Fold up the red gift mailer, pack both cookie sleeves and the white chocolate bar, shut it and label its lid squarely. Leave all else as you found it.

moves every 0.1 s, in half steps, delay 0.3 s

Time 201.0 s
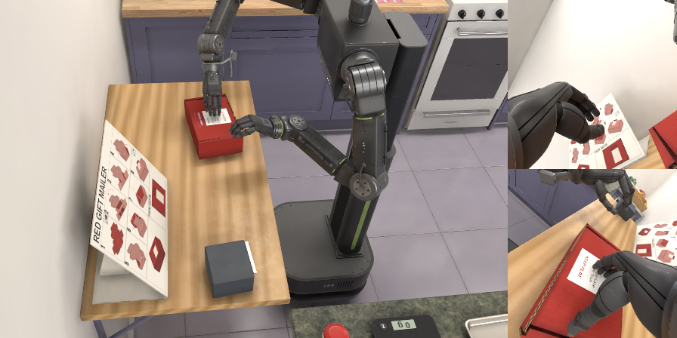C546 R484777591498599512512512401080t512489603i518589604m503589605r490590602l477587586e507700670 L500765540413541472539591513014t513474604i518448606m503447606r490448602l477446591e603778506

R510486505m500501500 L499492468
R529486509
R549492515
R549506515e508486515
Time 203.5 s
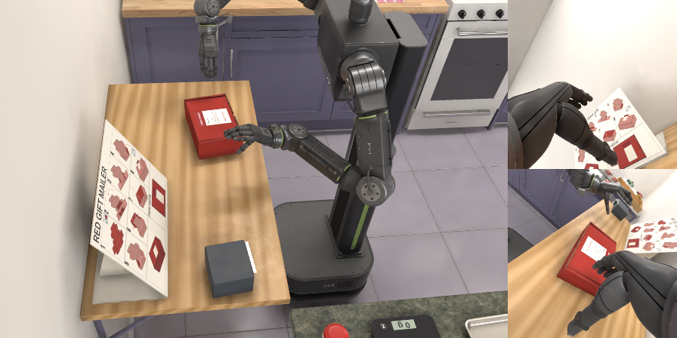C546 R477759623499599512512512401080t512489603i518589604m504590606r490590602l477587586e522697693 L499762527413541472539591513081t513510603i518413605m503411605r489410602l477414587e605771495

hold
hold
hold
hold
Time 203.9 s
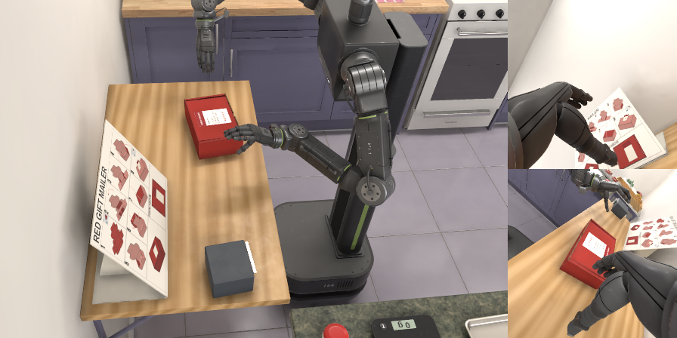C546 R475759628499599512512512401080t512489603i518589604m504590606r490590602l477587586e523698694 L499762527413541472539591513081t512510603i518412605m503411605r489410602l476412586e605771495

hold
hold
hold
hold
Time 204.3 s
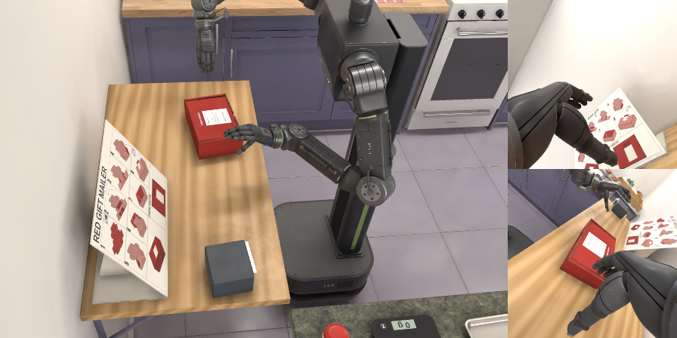C546 R475759628499599512512512401080t512489603i518589604m504590606r490590602l477587586e523697694 L499762527413541472539591513081t512510603i518412605m503411605r489410602l476412586e605771495

hold
hold
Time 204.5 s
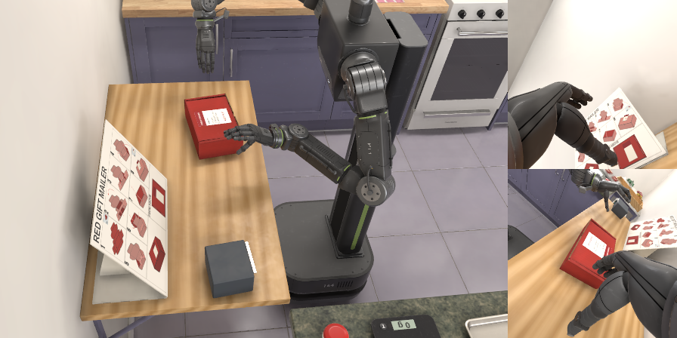C546 R475759628499599512512512401080t512489603i518589604m504590606r490590602l477587586e523697694 L499762527413541472539591513081t512510603i518412605m503411605r489410602l476412586e605771495

hold
hold
hold
hold
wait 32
done
